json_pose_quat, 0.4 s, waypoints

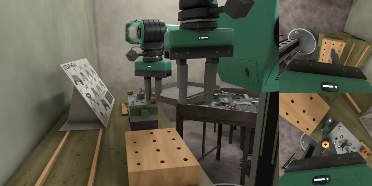R 476 68 973, 0 0 -100, 73 -68 0, 23. L 456 329 1044, -1 0 -100, 100 -7 -1, 39. Camera 617 655 1141, -15 -96 -24, -99 17 -4
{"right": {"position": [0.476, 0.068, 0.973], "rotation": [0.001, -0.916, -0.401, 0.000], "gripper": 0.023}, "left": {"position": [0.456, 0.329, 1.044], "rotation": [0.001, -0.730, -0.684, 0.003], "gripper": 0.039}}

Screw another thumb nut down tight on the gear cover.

{"right": {"position": [0.477, 0.068, 0.973], "rotation": [0.000, -0.969, -0.247, -0.001], "gripper": 0.000}, "left": {"rotation": [0.001, -0.730, -0.684, 0.002]}}
